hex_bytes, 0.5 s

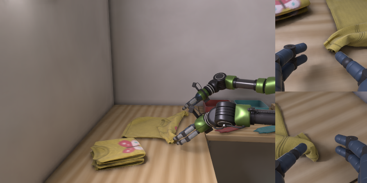R 273 416 1370, -65 67 36, 52 5 85, 50, tips 0 -34 146, 12 33 147, -12 33 147. L 164 422 958, -74 61 29, 38 2 93, 50, tips 0 34 145, 12 -33 146, -12 -32 146. Base. Camera 467, -1 23 97, 100 3 0

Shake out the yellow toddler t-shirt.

7FB83B79A8008008009918008008008008008008008008007D27BF79080080080099F800800800800800800800800800800800800
